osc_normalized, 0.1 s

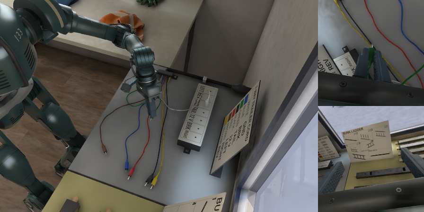R 369 -453 433, 89 30 -34, 28 -96 -9, 110. L 506 197 117, 32 -23 -92, -76 52 -39, 11. Base. Camera 806 -364 919, -28 58 -77, 87 48 4

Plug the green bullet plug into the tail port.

[0.000, 0.000, 0.000, 0.000, 0.000, 0.000, -1.00, 0.093, 0.121, 0.008, 0.109, -0.056, -0.098, 0.99, 0.000, 0.000, 0.000]
